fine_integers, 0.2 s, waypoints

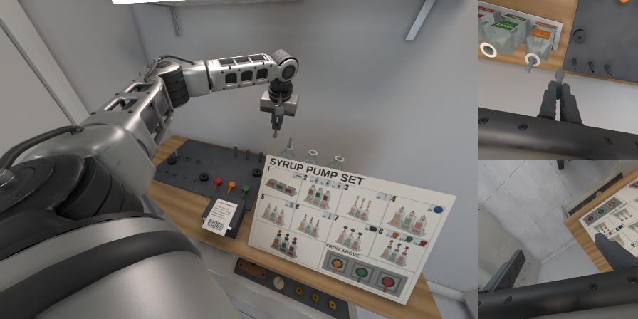R 371 -284 432, 0 0 -100, 0 100 0, 110. L 572 330 272, 28 11 -95, -36 93 0, 8. Base. Head 44 40. Camera 101 60 548, 55 54 -64, 70 -71 0
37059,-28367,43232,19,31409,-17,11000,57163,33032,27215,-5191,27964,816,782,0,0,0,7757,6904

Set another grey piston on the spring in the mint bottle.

37064,-28372,43228,19,31411,-3,11000,59423,28683,28000,-5183,27947,812,538,0,0,-1,7729,6901
